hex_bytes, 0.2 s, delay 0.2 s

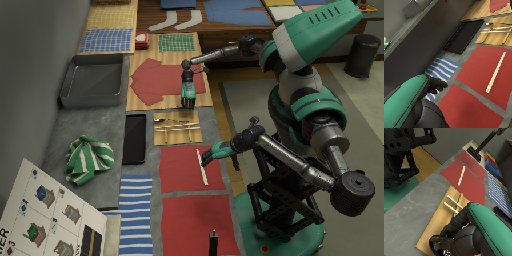R -7 1153 1470, -1 100 0, 12 0 -99, 0, tips 15 39 124, 21 51 126, 4 52 125, -12 47 121, -27 49 109. L 105 956 879, 2 100 0, 93 -2 -36, 96, tips 15 12 123, 21 -106 124, 4 -106 125, -13 -107 122, -28 -104 102. Base. Camera 1210, 0 66 75, 100 0 0

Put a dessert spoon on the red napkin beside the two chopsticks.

7DA94080080780392FFFF800800800800800800800800800800800800800800800800800800800800800000800800800800800800800800800800800800800800800800800800
